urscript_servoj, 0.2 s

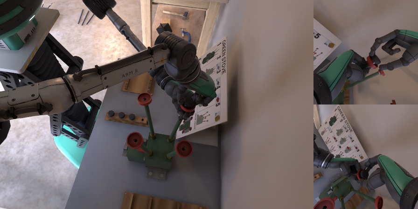R joints 96 38 -105 85 81 -57 23, 561 -143 399, -15 -15 -98, 88 43 -20, 32, tips 15 24 125, 24 70 125, 6 70 126, -10 40 62, -22 39 56. L joints 35 3 -53 53 -13 20 143, 554 -168 345, 1 -99 13, -99 1 14, 0, tips 16 -47 121, 24 -52 126, 5 -42 121, -10 -43 56, -22 -42 51. Torso joints 447. Base. Camera 511 -445 883, -7 49 -87, 99 17 2
servoj([1.6719, 0.6660, -1.8261, 1.4857, 1.4217, -0.9949, 0.4100]) # right
rq_move(171) # right
set_thumb([0.015, 0.024, 0.125]) # right
set_index([0.024, 0.070, 0.125]) # right
set_middle([0.006, 0.070, 0.126]) # right
set_ring([-0.010, 0.040, 0.062]) # right
set_little([-0.022, 0.039, 0.056]) # right
servoj([0.6147, 0.0483, -0.9278, 0.9276, -0.2322, 0.3544, 2.4937]) # left
rq_move(255) # left
set_thumb([0.016, -0.047, 0.121]) # left
set_index([0.024, -0.052, 0.126]) # left
set_middle([0.005, -0.042, 0.121]) # left
set_ring([-0.010, -0.043, 0.056]) # left
set_little([-0.022, -0.042, 0.051]) # left
set_torso([0.447])
set_base([0.000, 0.000, 0.0000])

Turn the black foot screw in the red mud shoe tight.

servoj([1.6148, 0.6654, -1.7478, 1.3949, 1.6104, -0.9957, 0.0046]) # right
rq_move(172) # right
set_middle([0.006, 0.071, 0.126]) # right
set_ring([-0.010, 0.040, 0.064]) # right
set_little([-0.021, 0.039, 0.058]) # right
servoj([0.6033, 0.0736, -0.9215, 0.9487, -0.2298, 0.3537, 2.4952]) # left
set_thumb([0.022, -0.079, 0.101]) # left
set_index([0.018, -0.030, 0.114]) # left
set_middle([0.005, -0.032, 0.114]) # left
set_ring([-0.011, -0.043, 0.055]) # left
set_base([0.000, 0.000, 0.0002])
